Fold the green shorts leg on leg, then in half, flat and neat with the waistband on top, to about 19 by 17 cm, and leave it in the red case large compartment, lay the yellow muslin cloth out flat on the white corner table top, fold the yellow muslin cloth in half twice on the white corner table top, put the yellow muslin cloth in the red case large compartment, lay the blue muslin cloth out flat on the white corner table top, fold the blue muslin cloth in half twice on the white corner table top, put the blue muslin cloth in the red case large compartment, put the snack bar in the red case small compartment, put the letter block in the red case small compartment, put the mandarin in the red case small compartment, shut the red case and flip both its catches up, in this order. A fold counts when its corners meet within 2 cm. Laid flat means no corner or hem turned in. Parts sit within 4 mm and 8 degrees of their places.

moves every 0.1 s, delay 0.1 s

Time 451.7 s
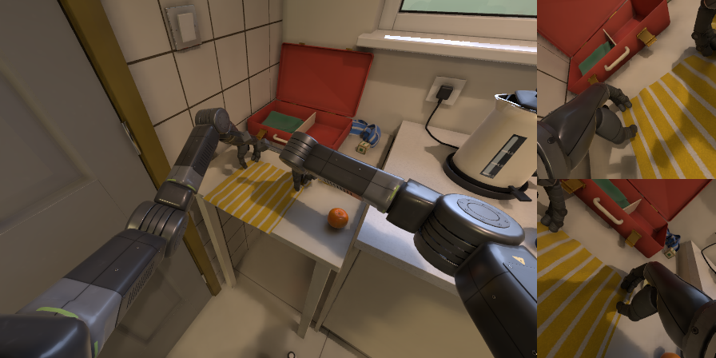C543 R524621374497600502547500588026t516525624i523567625m506566624r490541563l478540557e569572294 L482621402503600498440500420035t515479624i524428626m506428625r491460566l478461560e444592314 E513538

R506500509r500500501 L504500506
R506501508500499500500 L504500506500499500500
R506500508501499500500 L505500507i500500499
R506500508501499500500 L505500507500499501500
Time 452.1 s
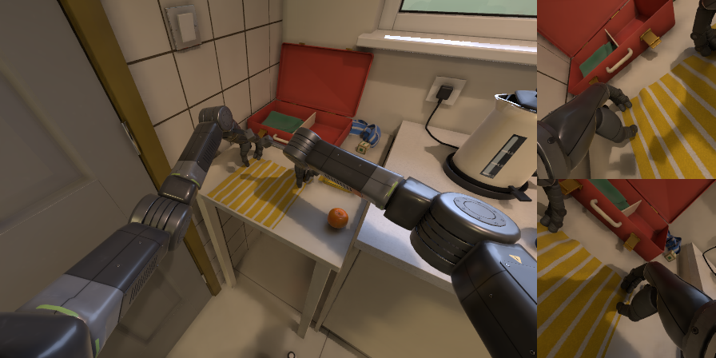C542 R524616377497600501546500589026t515525624i523567625m506565625r490541564l478540558e566566293 L482615404503600498441500419035t515479625i524428626m506428625r491460566l478461560e445583314 E513538

R506501508500499500500 L505500507t500499499
R505501507500499500500 L504500505500498500500
R505500506r500500501 L503500504
R504500505 L503499503
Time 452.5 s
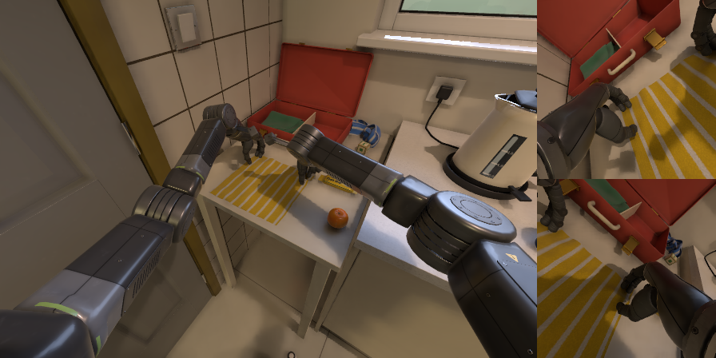C542 R526616381497600501544500590026t515525624i523567625m506565625r490541564l478540558e564565294 L483615407503600498442500418034t515478624i524428625m506428625r491460566l478461560e447579316 E513538

R503500503 L503499502i500499501m500498501
Lt500496500i500501500m500502500l501500499
Lt501491499i499504500m500504499r500500497l501500497
Lt500502500i500501500m500499500r499500500l501500500
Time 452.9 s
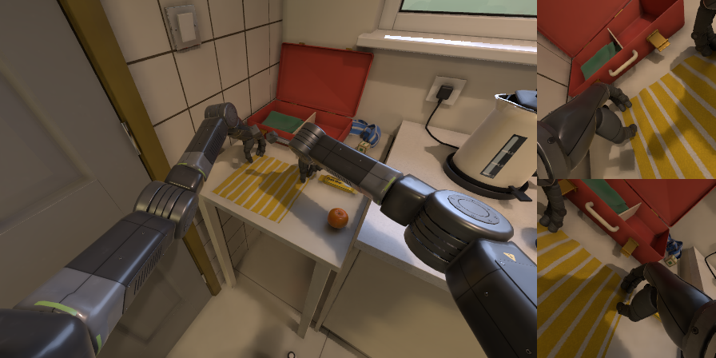C543 R528621383497600501544500590026t515525624i523567625m506565625r490541565l478540558e566571295 L486621409503600498443500418031t515475624i524429625m506429625r491460565l479461559e450584317 E513538

Ll500500501
R501500499500499500500 Lt499506501i500498500r500500502
R501498498 L500497498t500502501i500498500m500498501
R500495498 L499494498i500498500
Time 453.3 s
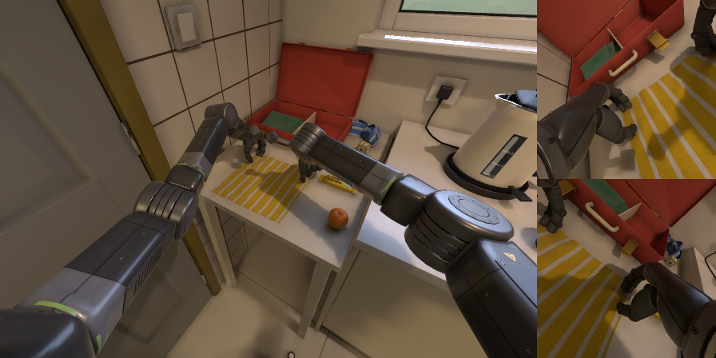C543 R528621383497600501543500590026t515525624i523567625m506565625r490541565l478540558e566571295 L486621409503600498443500418034t515478624i524429625m506429625r490460566l479461560e450584317 E513538

R499491497 L499490497i500499500
R499487496t500498500i500503500m501505500r500500501l500500501 L499487496m500501500
R499486495t500497500i500504500m501506500 L499486495i500501500m500501500
R500486496m500504500 L499486495
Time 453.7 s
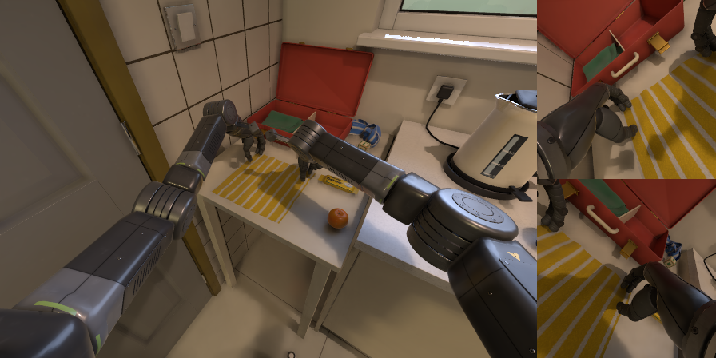C543 R528618382497600501543500590030t515524624i523569625m506569625r490541565l478540559e567569294 L485617408503600498443500418036t515478625i524428625m506428626r490460566l479461560e449584316 E513538

R499486496l501499501 L499486496
R499487496 L499487496
R499489497 L499488497
R499492498 L499491497
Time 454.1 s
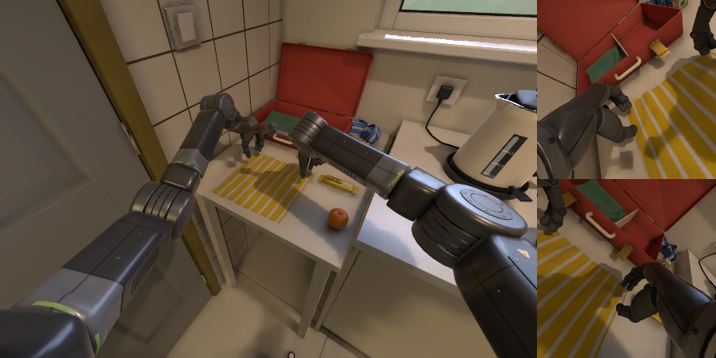C543 R527613381497600501543500590034t515522624i523571625m506571625r490540566l479539560e568567295 L485613407503600498443500418035t515478625i524428625m506428626r490460566l479461560e448584317 E513538

R500495498
hold
hold
hold
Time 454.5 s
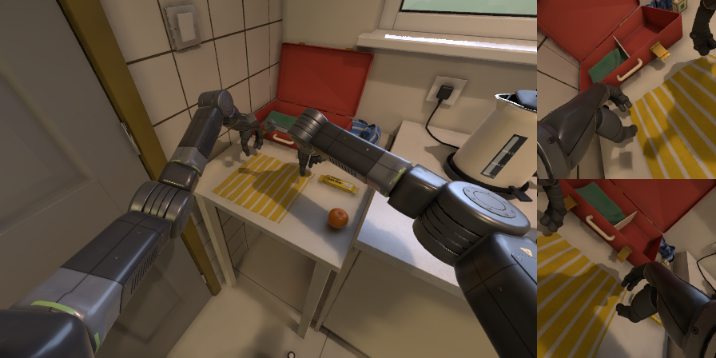C543 R527612381497600501543500590034t515522624i523571625m506571625r490540566l479539560e568567295 L484611407503600498443500418035t515478625i524428625m506428626r490460566l479461560e447583317 E513538

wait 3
R501500499t500498500i500502500m500502500 L501500499t500501500i500498500m500498500
R502502499500501500500 L502502500
R502505500 L502505501501500501500m500499500
R503507501500501499500 L502507502
R503508501 L502508503501500501500
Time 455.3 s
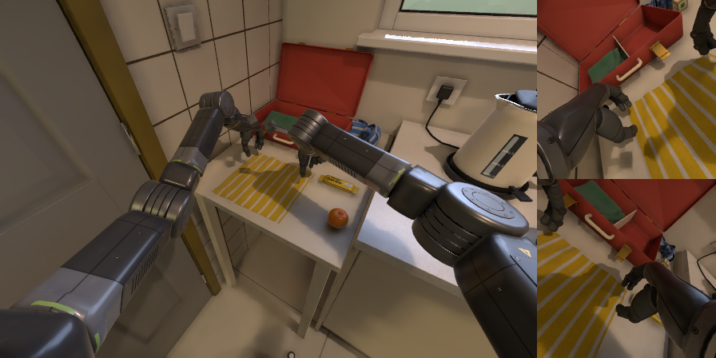C543 R527613381497600501544500590037t515521624i523573625m506573625r490540566l479539560e567568295 L485613407503600498443500418037t515479625i524427625m506427626r490460566l479461560e448583317 E513538

R504508501500501499500 L502508503
R504509501 L503508502501500501500
R503508501500501500500 L503508502
R503506501e496499501 L503506502
